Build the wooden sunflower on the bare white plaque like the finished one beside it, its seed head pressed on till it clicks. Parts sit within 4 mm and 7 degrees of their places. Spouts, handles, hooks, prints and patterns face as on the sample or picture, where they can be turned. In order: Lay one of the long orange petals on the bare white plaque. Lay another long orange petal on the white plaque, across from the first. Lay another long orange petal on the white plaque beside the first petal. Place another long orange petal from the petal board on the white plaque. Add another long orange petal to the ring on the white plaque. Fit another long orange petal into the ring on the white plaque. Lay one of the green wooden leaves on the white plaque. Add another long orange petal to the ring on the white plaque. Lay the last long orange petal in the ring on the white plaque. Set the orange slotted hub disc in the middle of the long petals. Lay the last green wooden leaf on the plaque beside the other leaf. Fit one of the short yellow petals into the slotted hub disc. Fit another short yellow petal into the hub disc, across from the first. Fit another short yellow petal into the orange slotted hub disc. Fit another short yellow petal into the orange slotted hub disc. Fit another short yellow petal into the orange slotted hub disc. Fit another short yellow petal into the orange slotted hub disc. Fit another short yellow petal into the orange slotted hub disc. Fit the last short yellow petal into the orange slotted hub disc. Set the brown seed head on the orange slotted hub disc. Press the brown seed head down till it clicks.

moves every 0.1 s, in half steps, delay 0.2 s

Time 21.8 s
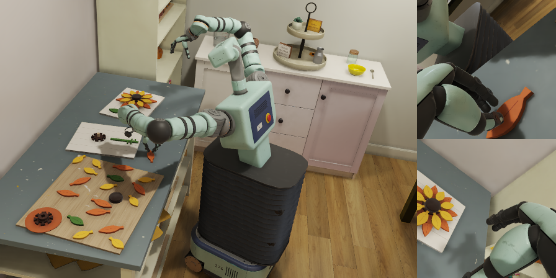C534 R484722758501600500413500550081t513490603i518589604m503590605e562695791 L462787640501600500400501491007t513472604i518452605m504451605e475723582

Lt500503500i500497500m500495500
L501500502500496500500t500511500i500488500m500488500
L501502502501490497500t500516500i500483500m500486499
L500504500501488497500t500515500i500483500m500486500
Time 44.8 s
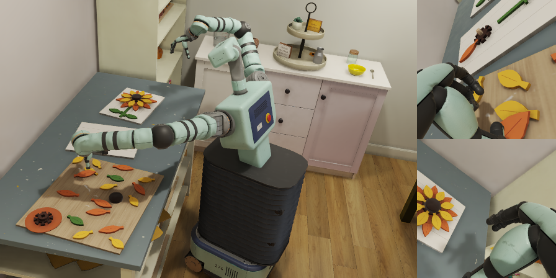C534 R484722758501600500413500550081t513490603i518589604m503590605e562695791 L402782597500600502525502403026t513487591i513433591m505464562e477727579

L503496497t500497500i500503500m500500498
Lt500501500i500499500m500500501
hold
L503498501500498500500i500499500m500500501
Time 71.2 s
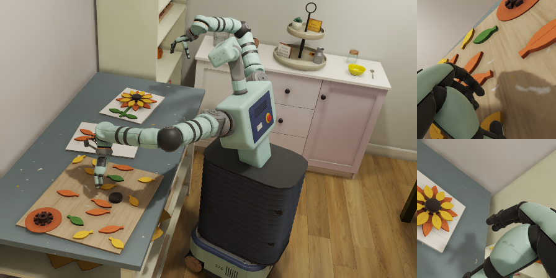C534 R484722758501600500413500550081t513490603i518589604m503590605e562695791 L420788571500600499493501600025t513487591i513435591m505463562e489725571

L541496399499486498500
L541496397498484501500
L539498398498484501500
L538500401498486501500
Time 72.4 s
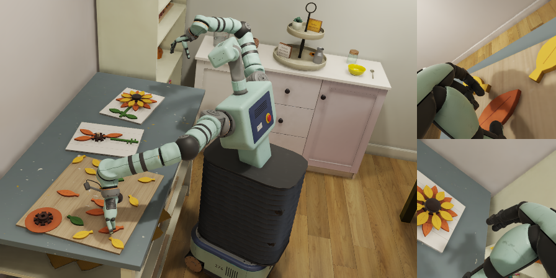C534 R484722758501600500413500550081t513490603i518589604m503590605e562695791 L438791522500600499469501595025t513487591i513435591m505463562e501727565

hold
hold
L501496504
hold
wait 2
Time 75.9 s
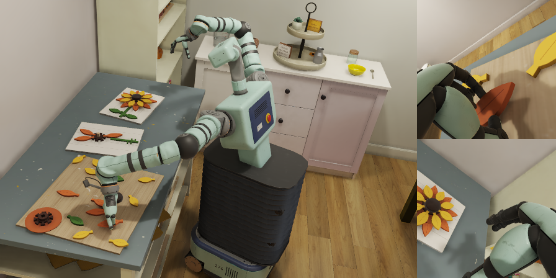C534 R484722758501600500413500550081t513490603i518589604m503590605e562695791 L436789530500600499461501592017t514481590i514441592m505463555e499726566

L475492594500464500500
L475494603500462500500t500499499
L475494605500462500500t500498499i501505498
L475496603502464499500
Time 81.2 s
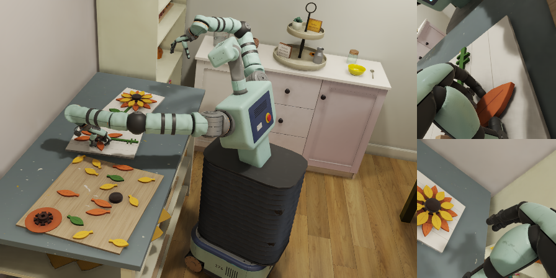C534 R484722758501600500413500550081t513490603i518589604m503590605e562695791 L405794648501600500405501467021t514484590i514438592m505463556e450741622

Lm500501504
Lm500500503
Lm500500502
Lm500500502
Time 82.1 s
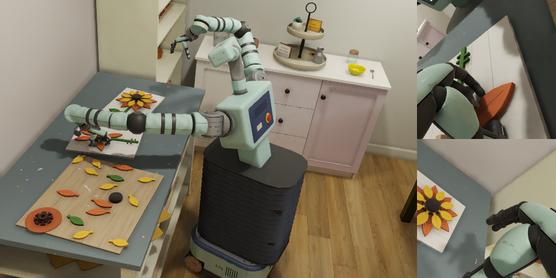C534 R484722758501600500413500550081t513490603i518589604m503590605e562695791 L404794648501600500406501467024t513486590i513435592m505464562e450741622

L507428501
L506422500
L506432500
L506460500
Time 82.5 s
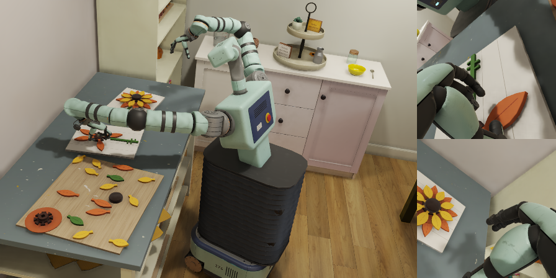C534 R484722758501600500413500550081t513490603i518589604m503590605e562695791 L404782648501600501405501467024t513486590i513435592m505464562e450735622

hold
L504498500
hold
hold
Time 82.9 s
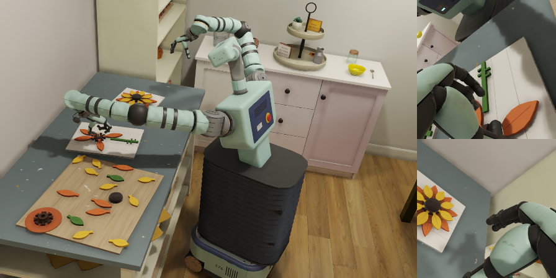C534 R484722758501600500413500550081t513490603i518589604m503590605e562695791 L404778648501600501405501467024t513486590i513435592m505464562e450732623

B500501501
B499508511
B498520529
B496530544
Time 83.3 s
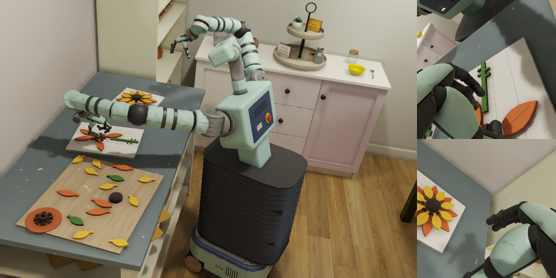C534 R483722756500600500413500549081t513490603i518589604m503590605e560695790 L405777645501600500406501466024t513486590i513435592m505464562e451732620

B496535550
B496532545
B497522532
L512490514
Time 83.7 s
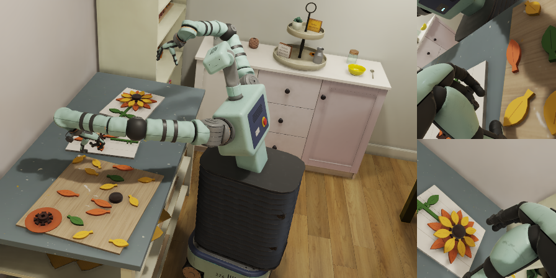C534 R464722723501600501406500535081t513490603i518589604m503590605e538695773 L404779602501600502412502452024t513486590i513435592m505464562e454732589

hold
hold
hold
hold
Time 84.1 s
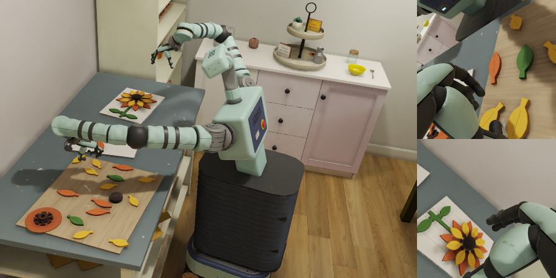C534 R465722725500600500406500534081t513490603i518589604m503590605e536695770 L405777603501600500413501452024t513486590i513435592m505464562e455732585

hold
hold
hold
hold
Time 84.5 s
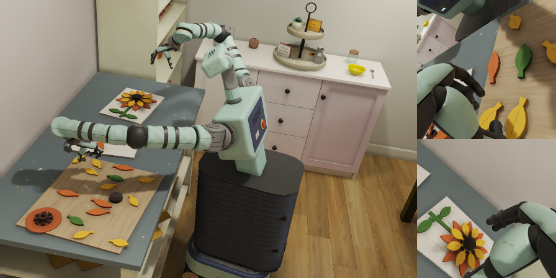C534 R464722722501600501406500534081t513490603i518589604m503590605e535695770 L405778601501600501413501451024t513486590i513435592m505464562e455732585

hold
L507500491500496500500i500499499
L511502480500490500500
L516504470500482500500
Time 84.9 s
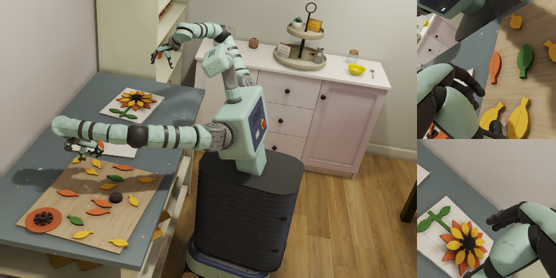C534 R464722723501600500406500534081t513490603i518589604m503590605e535695770 L405778600501600501413501450024t513486590i513435592m505464562e455732584

L518506460500474500500
L519508451500470500500
L521508446500468500500
L523508443501466502500
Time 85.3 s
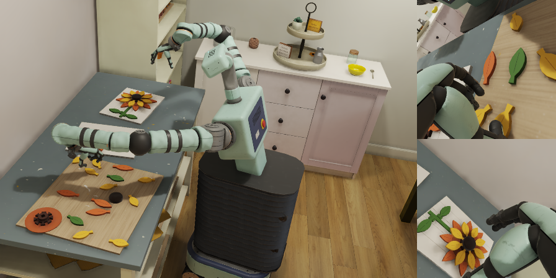C534 R464722723501600500406500534081t513490603i518589604m503590605e535695770 L408780592501600501424501436025t513486590i513435591m505464562e460734573

L523510443501466502500
L521508444500466500500
L521508444500466500500
L521510444500466500500
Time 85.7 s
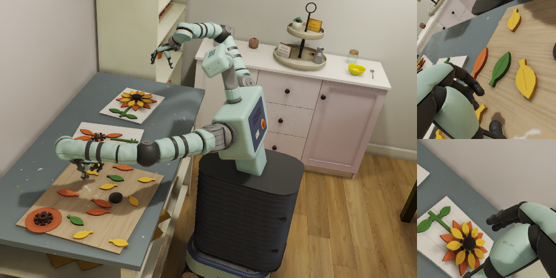C534 R464722723501600500406500534081t513490603i518589604m503590605e535695770 L412782579500600501443501418025t513486590i513434591m505464562e468735560

L520510442500466500500
L520508442500466500500
L520506442500466500500
L521506444500464500500
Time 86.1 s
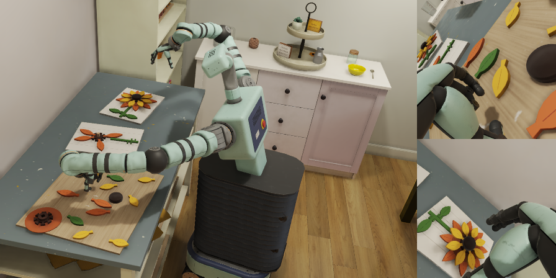C534 R464722723501600500406500534081t513490603i518589604m503590605e535695770 L415785566500600501466501406025t513486590i513434591m505464562e477735552

L521508444500466500500
L521508444500466500500
L521506444500466500500
L517506452498472501500
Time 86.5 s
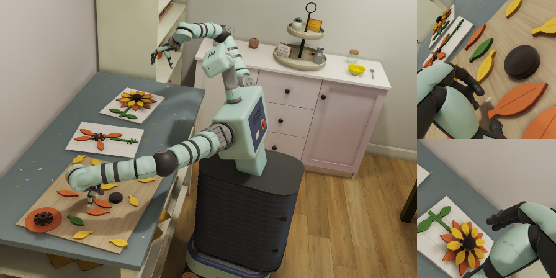C534 R464722723501600500406500534081t513490603i518589604m503590605e535695770 L419788553500600501493501400025t513486590i513434591m505464562e484732547

L515506462498478501500
L512506476500484500500
L507506486500490500500
L504502494
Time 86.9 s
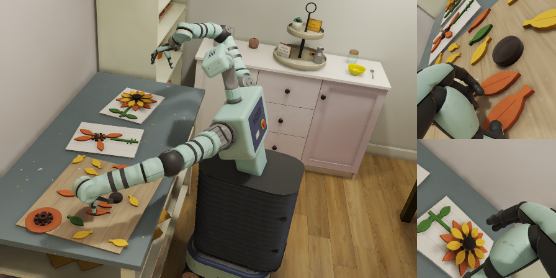C534 R464722723501600500406500534081t513490603i518589604m503590605e535695770 L422790544500600501511501401025t513486590i513434591m505464562e488730545

L504498499
hold
hold
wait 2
L501496502
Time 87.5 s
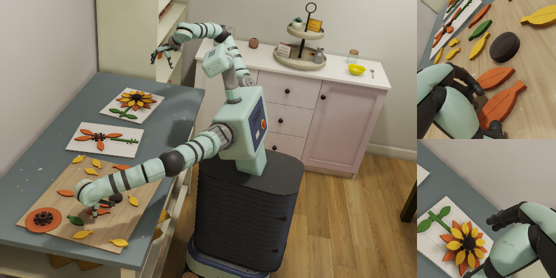C534 R464722723501600500406500534081t513490603i518589604m503590605e535695770 L422791543500600501513501401025t513486590i513434591m505464562e488731544

L499496503
hold
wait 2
L503504501500498500500
L502512499
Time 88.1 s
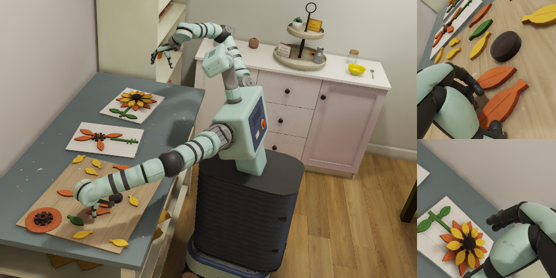C534 R464722723501600500406500534081t513490603i518589604m503590605e535695770 L422791543500600501513501401025t513486590i513434591m505464562e488731545

L502514499501498502500
L503512501
L503508503
L506504504500500500500
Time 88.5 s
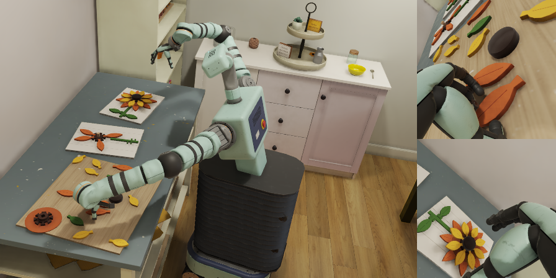C534 R464722723501600500406500534081t513490603i518589604m503590605e535695770 L422794543499600502514502401025t513486590i513434591m505464562e487732545

hold
Li500500501
Lt501498501i500502501
Lt501496500i500505500
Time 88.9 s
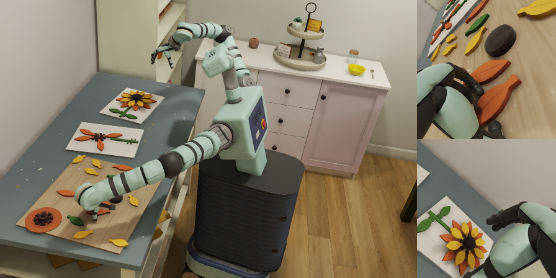C534 R464722723501600500406500534081t513490603i518589604m503590605e535695770 L422795543499600502514502401024t512486590i513435591m505464562e488732544

hold
Lt501497500i500505500
Li501504501
Lt501498501i501504501
Lt500501500i500501500
Lt500499499i500502499m500500498
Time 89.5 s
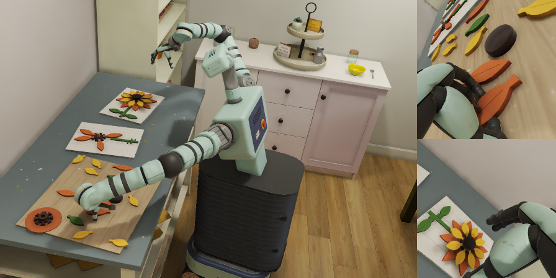C534 R464722723501600500406500534081t513490603i518589604m503590605e535695770 L422795543499600502514502401018t513483590i514441591m505464562e488732544

Lt500498499i500502499m500500497
Lt500496500i500504500
Lm500500497
hold
hold
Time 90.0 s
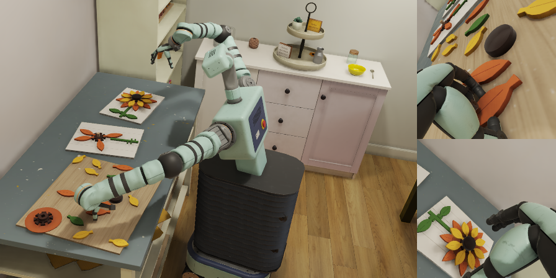C534 R464722723501600500406500534081t513490603i518589604m503590605e535695770 L422795543499600502514502401017t513482590i514441591m505464560e488732544

L503482501t501497499i501505499m500500497
L503468501
L502470506500506500500
L503480514500512500500
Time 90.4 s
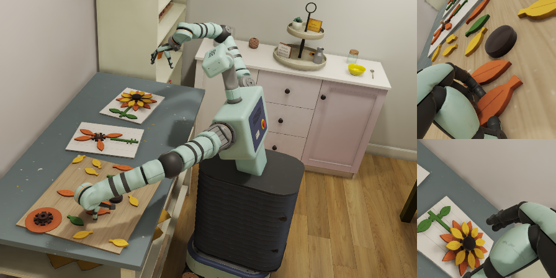C534 R464722723501600500406500534081t513490603i518589604m503590605e535695770 L422793543500600502514502401016t514482590i514441592m505464556e488731544

L501486523500520500500t499498500i500504499m500499499
L499488530500526500500t499499500i500503499m500499500
L499488535500532500500m500500501
L500488539500536500500
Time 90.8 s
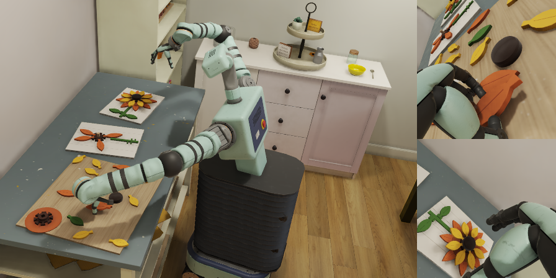C534 R464722723501600500406500534081t513490603i518589604m503590605e535695770 L422789547500600502500502400017t514482591i514441592m505463555e486732545

L501490540500536500500m500500502
L502494542500536500500
L502496542498538501500
L501498540500538500500
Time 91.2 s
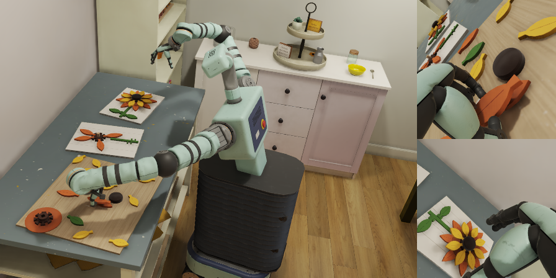C534 R464722723501600500406500534081t513490603i518589604m503590605e535695770 L421788555500600502476502403017t514482591i514441592m505463557e482734548

L499498541500536500500
L499496541500536500500
L501496540500538500500
L501496540500536500500
